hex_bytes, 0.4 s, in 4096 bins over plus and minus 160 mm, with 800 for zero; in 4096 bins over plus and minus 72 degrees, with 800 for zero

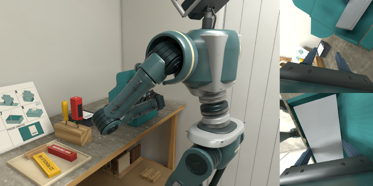R 3 396 1252, 1 100 -1, -82 1 57, 93. L -70 360 1040, -74 30 60, 40 92 3, 61. Base. Camera 507, 0 27 96, 100 0 0

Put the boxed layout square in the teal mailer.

7FA816AC37FD7FF7FA3CD3827418B46D969F6A672C800800800
